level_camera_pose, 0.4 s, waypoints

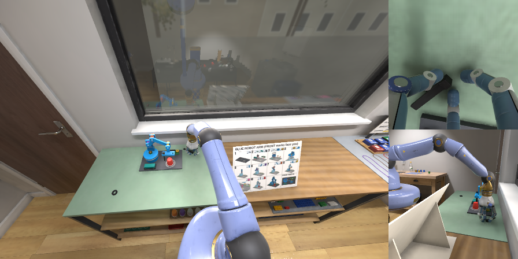R -9 804 634, 3 100 4, -24 5 -97, 28, tips 0 -25 147, 18 10 148, -18 11 148. Base. Camera 1624, 0 66 75, 100 0 0
R498701409503600504476505403028t500500500i500500500m500500500 B500500500

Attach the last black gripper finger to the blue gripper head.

R498701409503600504476505403022t500501500i496498499m504498501
